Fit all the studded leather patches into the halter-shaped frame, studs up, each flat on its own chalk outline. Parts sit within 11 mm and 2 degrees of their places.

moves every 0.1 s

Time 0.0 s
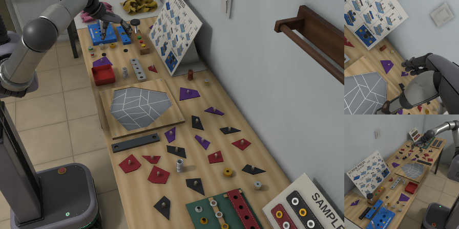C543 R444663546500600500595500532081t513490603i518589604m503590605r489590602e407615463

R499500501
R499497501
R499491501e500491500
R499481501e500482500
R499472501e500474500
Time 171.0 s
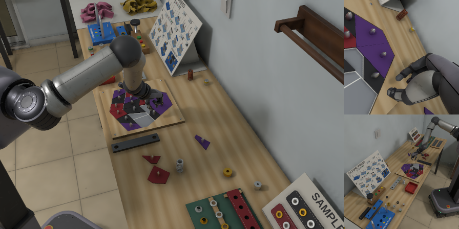C543 R482727510501600500574499568009t513524605i513554605m506537562r492534555e467622452

R568499452499478500500
R569499452499478500500
R569499453499478500500
R569499453500479500500
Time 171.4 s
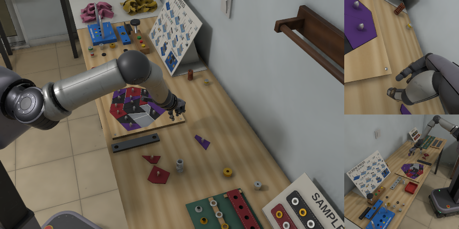C543 R504727496500600500555500583009t513524605i513554605m506537562r492534555e473624435

R567500453500479500500
R562505457500481500500
R553511462499482500500
R539517472499486500500e507535493
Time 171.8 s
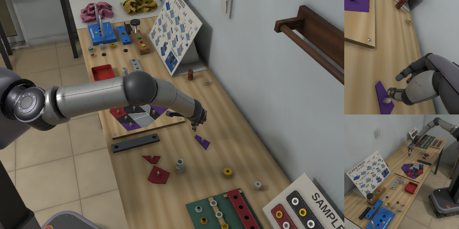C543 R522728484500600500539500592009t513524605i513554605m506537562r492534555e477632425

R525520481499489500500
R513515490
hold
hold
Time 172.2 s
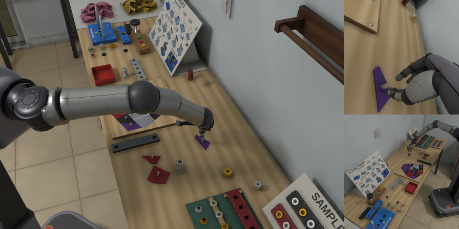C543 R529733479500600499530501595009t513524605i513554605m506537562r492534555e479640425

hold
hold
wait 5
R499510502501500499500
R499521502
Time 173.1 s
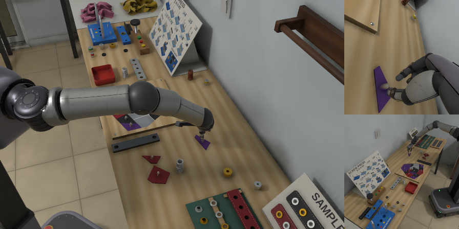C543 R529735480500600500530500595009t513524605i513554605m506537562r492534555e479641425

R499525502
R499521501501500500500
R499512500
R499506500
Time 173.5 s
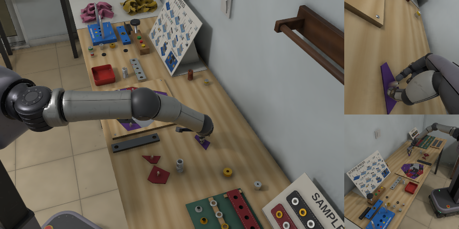C543 R529741480501600500530499595009t513524605i513554605m506537562r492534555e479647426

hold
R499500500t500505500i500497500
Rt500506500i500496500
Rt500506500
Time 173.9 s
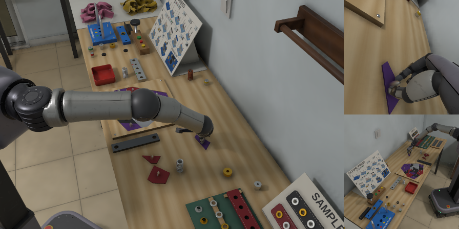C543 R529742480501600501530499595005t513527605i513552605m506537562r492534555e479648426

Rt500506500i500496500
Rt500503499i500498499
Rt501506498i501494498m500499499r500500498
Rm500500497
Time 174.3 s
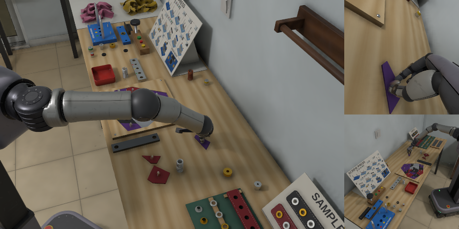C543 R529742480500600501530499595001t513530605i513551605m506537562r492534554e479648426

Rt501507498i501493498r500500497
Rm500500497
Rm500500497r500500498
Rr500500498
hold
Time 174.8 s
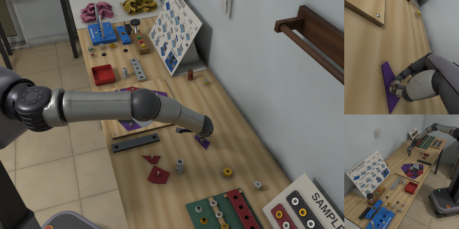C543 R529742480500600501530499595001t513530605i513550605m506537557r492534551e479648426

Rm500500498r500501498
R499496500
R499486500500501500500t500506498i501495499
R497473501500504500500t500505498
R487463507500514500500m500500501
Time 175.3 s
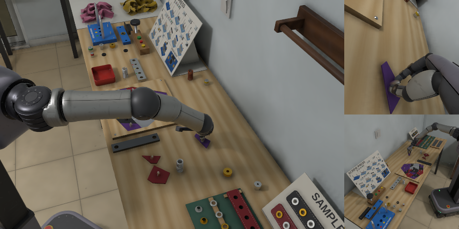C543 R529739480500600501531499595001t512530604i513551605m506537555r492535550e479645425

R475461514500526500500t500504499i500496499r500500501
R461467522500537500500m499500502
R451477526500543500500t501504499
R445487528500546500500r500500501e484461539
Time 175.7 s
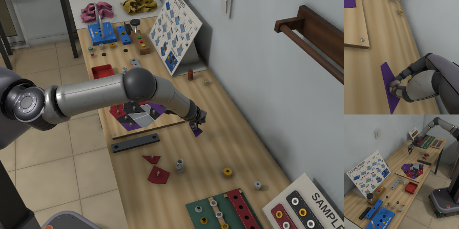C543 R519729486500600501559499580002t512530605i513551606m505537557r492535550e476629428

R442494529500547500500e482473548
R441498530499548500500e480483555
R440499531499547500500m500500501
R439500531499547500500
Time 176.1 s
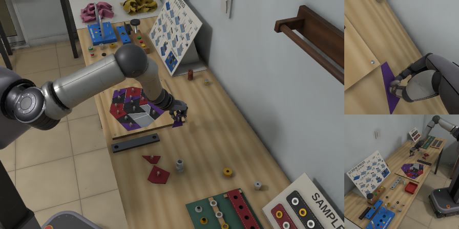C543 R502727496501600502591499541002t513530605i513551606m505537558r492535551e470622443

R438500531499547500500r500500501
R437500531500547501500
R437500532500547501500
R437501532500547501500
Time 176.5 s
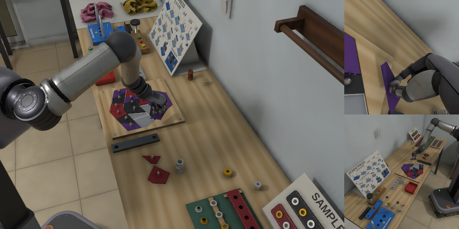C543 R483727506501600501600499491002t513530605i513551606m505537558r492535552e461624461

R438502532500547501500
R444509529499544501500
R452516524500539501500
R467523516500528501500
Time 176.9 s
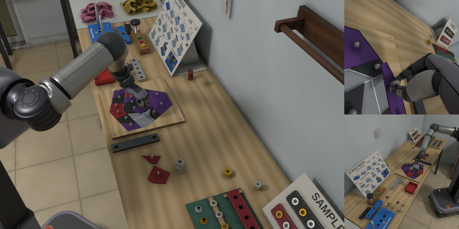C543 R466729515501600501584499446002t513530605i513551606m505537558r492535552e452633475

R481525508500517501500
R492520503
R497511500500503500500
hold
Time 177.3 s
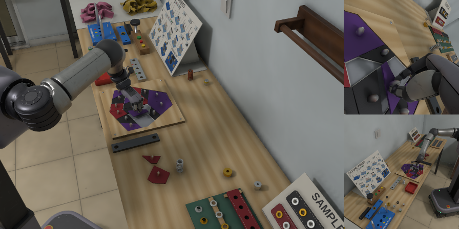C543 R461736518500600500575500434002t513530605i513551606m505537558r492535552e449641479

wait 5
R500499499
hold
hold
R499503500497502498500
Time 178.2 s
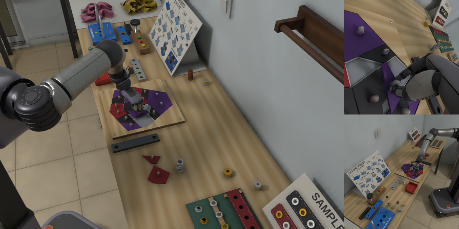C543 R462736517501600501575500434002t513530604i513551606m505537558r492535552e449641479

R498506501494504496500
R497509501494504496500
R497508501
R497506501
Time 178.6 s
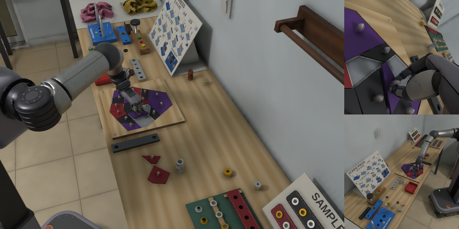C543 R461739518504600495573494431002t513530604i513551606m505537558r492535552e446646481

R497504501
R497503501
R497502500t500502499i500497499
Rt500501500i500499500
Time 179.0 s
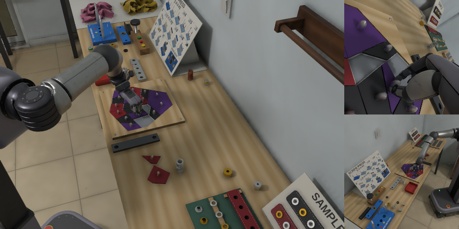C543 R461740518504600495572493431002t513530604i513551606m505537558r492535552e445647481

Rt500499500i500501500
Rt500498500i500502500
Rt500496500i500503500
Ri499504500
Rt500497500i499502500
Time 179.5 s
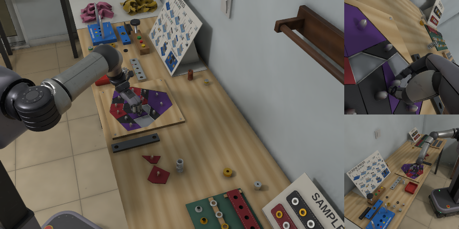C543 R461740518504600495572493431006t512527604i513554606m505537558r492535552e445647482

Rt500497500
hold
hold
Rt501500500
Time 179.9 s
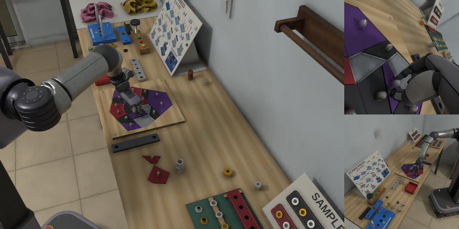C543 R461740518504600495572493431009t512524604i512555606m505537558r492535552e445647482

hold
hold
hold
R500487500502500502500
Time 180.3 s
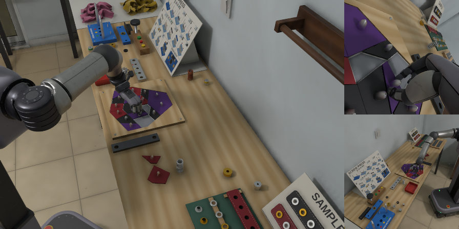C543 R461740518504600495572493431009t513525604i512555606m505537558r492535552e445647482

R501475497505500504500
R505464484505502504500t499500500m500500501r500500501
R509462468504504503500m500499503r500499502
R514470449502506502500r500499503
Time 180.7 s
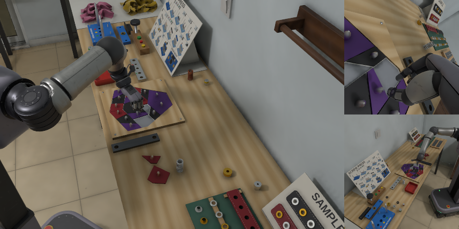C543 R463730513500600500571499430008t512525604i512555606m505536560r492534553e451637477

R519481435500507501500m500500502
R521491426499508500500m500500501
R522496422499508500500m500500501
R523498420500508500500
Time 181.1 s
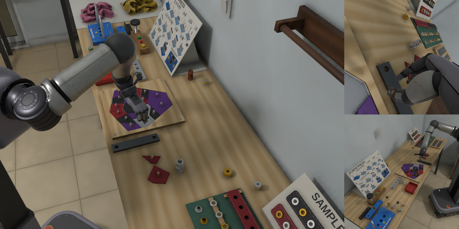C543 R470727491500600500565500424008t512525604i512555606m505536562r492534555e461627464

R523499420500508500500
R522499420500508500500
R522499420499508500500e518485447
R522499421499508500500
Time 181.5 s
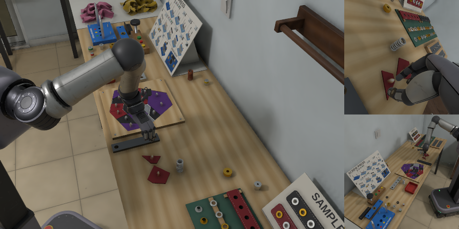C543 R478727466500600500558500419008t512525604i512555606m505536562r492534555e469622447

R521500423499508500500
R519505429500508500500
R516512439500507500500
R512518455499505500500
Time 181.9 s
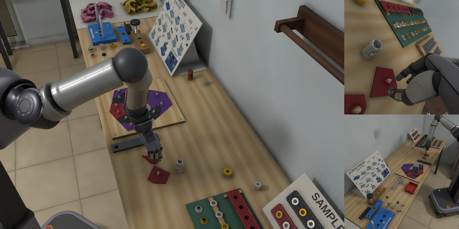C543 R484729444500600500552500414008t512525604i512555606m505536562r492534555e472619431

R507520471499504500500
R504515485
hold
hold
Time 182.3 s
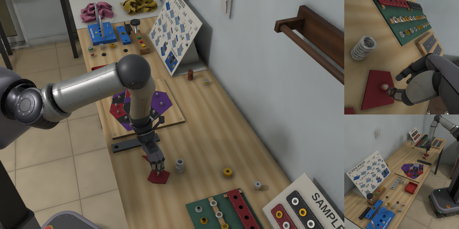C543 R486734439500600500549500413008t512525604i512555606m505536562r492534555e474622429

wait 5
R499500501
hold
hold
R499499501
hold
hold
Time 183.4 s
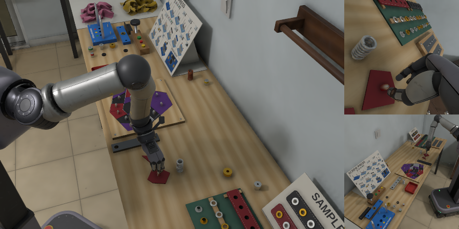C543 R486734439500600499549500413008t512525604i512555606m505536562r492534555e474623429

R499510500
R498520499
R498524499501500500500
R498520500
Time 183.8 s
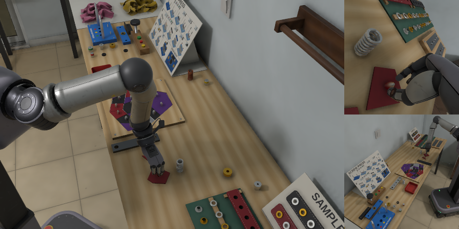C543 R486739439500600500549500413008t512525604i512555606m505536562r492534555e475626431

R499512500
R499506500
hold
Rt501504500i501495500
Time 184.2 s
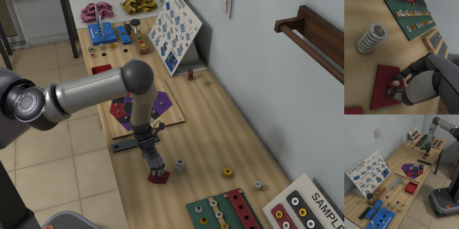C543 R486742439500600500549500413008t512525604i512555606m505536562r492534555e476629432

Rt500504500i501494500
Rt500504500i501493500
Rt500504500i501493500
Rt500502500i500496499
